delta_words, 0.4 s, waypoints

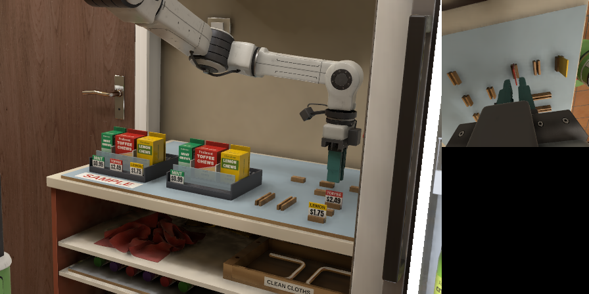R 275 350 1301, -1 100 0, -48 0 -88, 16. Base. Camera 436, 1 22 98, 100 -4 0

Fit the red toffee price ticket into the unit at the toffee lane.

R down 37 away 1 tipaway 0 B500500500
